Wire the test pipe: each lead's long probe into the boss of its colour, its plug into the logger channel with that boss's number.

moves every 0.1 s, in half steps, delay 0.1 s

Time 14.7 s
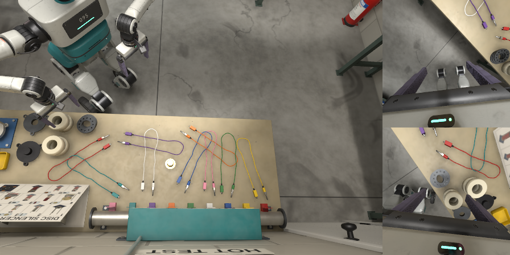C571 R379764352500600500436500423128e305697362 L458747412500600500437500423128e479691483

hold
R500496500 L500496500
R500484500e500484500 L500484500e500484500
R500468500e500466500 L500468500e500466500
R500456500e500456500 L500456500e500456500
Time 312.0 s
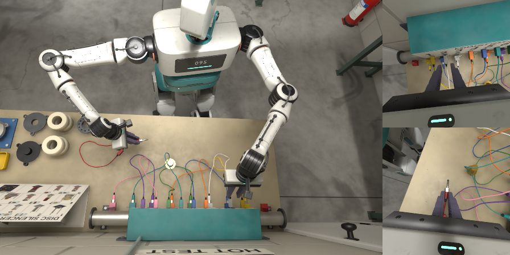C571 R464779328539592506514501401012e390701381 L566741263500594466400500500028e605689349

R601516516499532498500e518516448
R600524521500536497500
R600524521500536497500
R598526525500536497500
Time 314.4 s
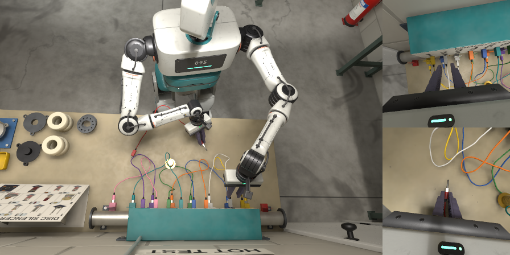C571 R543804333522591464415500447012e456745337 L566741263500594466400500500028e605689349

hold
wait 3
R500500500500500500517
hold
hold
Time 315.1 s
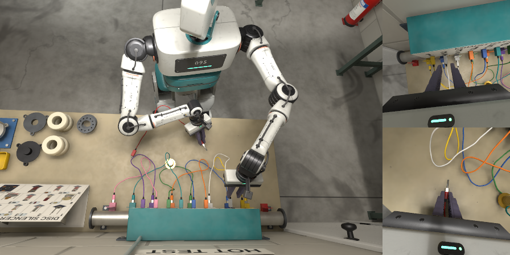C571 R543804333523591464415500447012e456744336 L566741263500594466400500500028e605689349

hold
R500486500 L499504508500498500500
R500462500 L493512523500496500500
R497442500500502500500 L486522541499492498500
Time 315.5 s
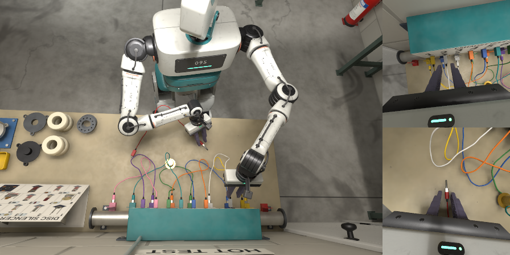C571 R543803333523591464415500447029e456744336 L566741263500594466400500499028e606689349

R492430499500504500500 L480530556497488500500e534500511
R476432496503510500500 L474536568497486500500
R454446490505518504500e483474488 L474538574498484501500
R434460483506526505500 L470542576500484500500
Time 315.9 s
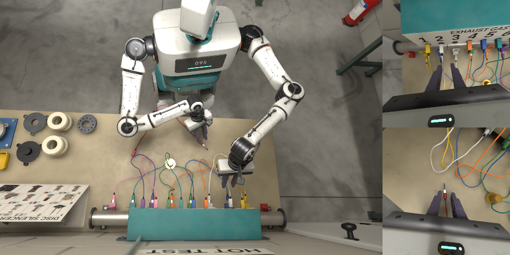C571 R540788333522591464413501450029e456740333 L562747275504593464400500491028e613690352

R418470480508532504500 L472542578500484500500
R413478479510534503500e442474500 L472542578499484498500
R413480479511534504500e436444489 L473540576497484500500
R411478480511534504500e431438496 L470540576498484501500
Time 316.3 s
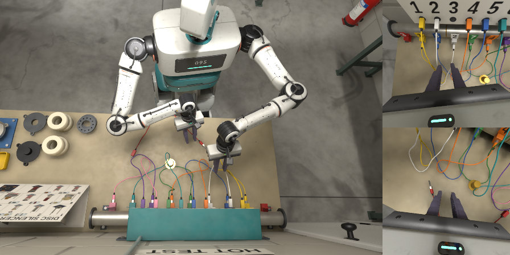C571 R521780329510594467403501474029e442731332 L555757294509592463403501477028e616693353

R407482481510534503500e427456514 L473540576500484500500
R402490482508534501500 L472540578499484498500
R398498483507534502500 L470542576499482498500
R395504485506534501500 L470542576500482500500
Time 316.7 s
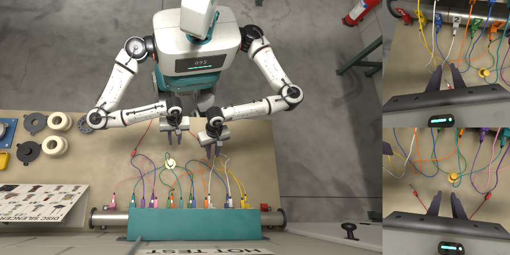C571 R500777325501596472400501500029e424724338 L549766311514592462406500466028e612697350

R396512487503532500500 L472540575499484498500e465522484
R396516490503530500500 L472540575499484498500e458518485
R396516490503528500500 L474538571497484500500e455528487
R403516489503526500500 L479536562499486498500e461530489
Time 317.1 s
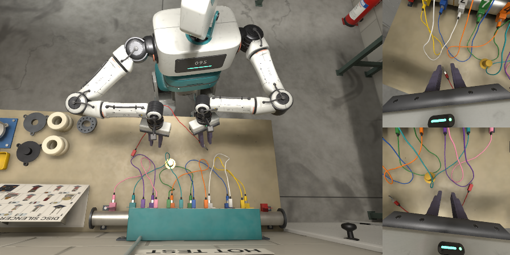C571 R480779323495597475402501522029e409720349 L544774326519591463410500455028e606701348

R414514491503524500500 L482534549500490500500
R431514493503520500500 L487536533500494500500
R449514494500516500500 L493534518
R469514496500510500500 L498530507500498500500
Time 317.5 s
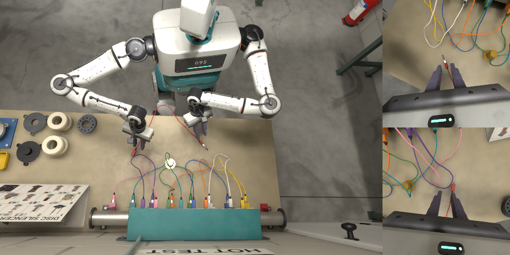C571 R459783321491597478409501540029e396712365 L540783337522590463414500448028e597709347

R484516499 L498522501
R494516499 L500514500
R499512498 L500510500
R500508500
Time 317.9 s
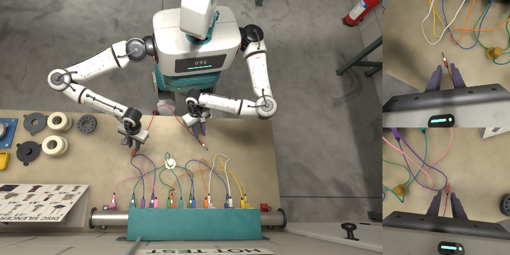C571 R456786321490597478410501543029e396712367 L540787338522590464415500448028e597711347

R501504502
L500500500
hold
hold
L504512495500494500500
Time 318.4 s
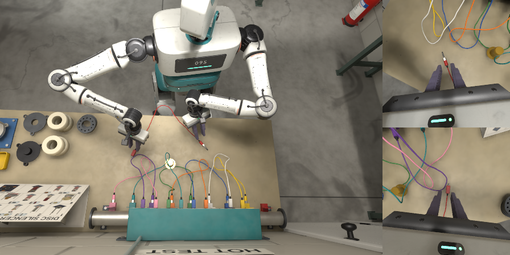C571 R456787321490597478410501543029e396712367 L540788338522590464415500448028e597711347

L507524489500488500500
L512534486500482500500
L512542483500480500500
L509546485500482500500e495522504
